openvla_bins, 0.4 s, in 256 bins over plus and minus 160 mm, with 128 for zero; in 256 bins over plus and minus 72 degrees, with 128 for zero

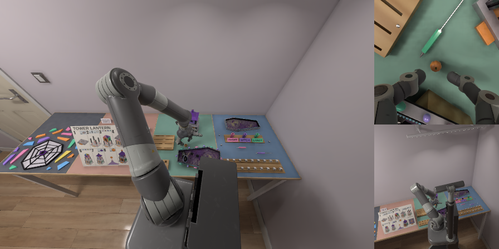R -11 130 951, 4 65 76, 83 -45 34, 37, tips 0 -31 176, 30 125 157, 0 29 178, -30 125 157. Base. Head -78 48. Camera 859, 0 -67 -74

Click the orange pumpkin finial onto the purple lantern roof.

129 147 149 128 128 128 43 128 132 128 128 128 128 128 123 128 128 128 128 128 128 128 128 128
